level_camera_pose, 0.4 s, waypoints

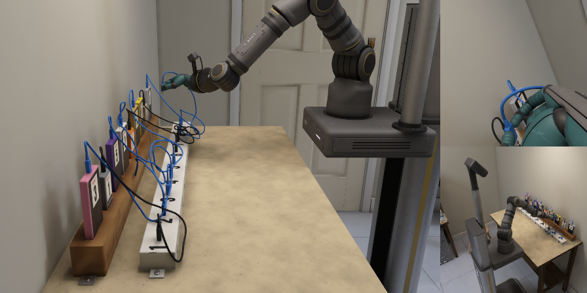R -170 230 1194, -95 32 -3, -3 0 100, 2, tips 15 28 90, 15 48 91, 5 37 53. Base. Camera 1243, 0 33 95, 100 -1 0
R457558548405532497497500600002t500500500i500500500m500500500 B500500500

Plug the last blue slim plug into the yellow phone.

R455558547406533498497499600000t500504499i501497499m500500501
